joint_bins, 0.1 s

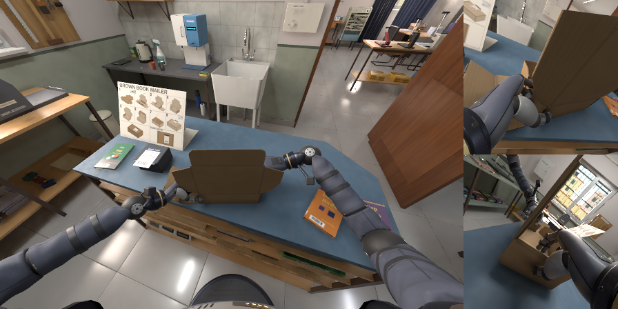R joints 31 32 -29 88 100 -75 -68, 497 -100 63, -1 45 -89, -1 89 45, 35, tips 14 22 125, 24 72 125, 7 73 125, -10 40 67, -21 39 60. L joints 11 58 -44 114 89 -12 29, 447 119 51, -3 -88 -47, -100 5 -4, 25, tips 17 -18 125, 18 -72 125, 7 -45 64, -10 -42 57, -22 -42 51. Torso joints 726. Base. Head 0 46. Camera 129 -1 589, 70 0 -72, 0 -100 0

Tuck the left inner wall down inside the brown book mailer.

137 128 117 134 110 125 144 92 128 128 128 128 128 128 128 128 128 128 128 128 128 128 128 128 128 128 128 128 128 128 30 128 130 128 128 126 128 128 128 128 128 128 128 128 128 128 128 128 128 128 128 128
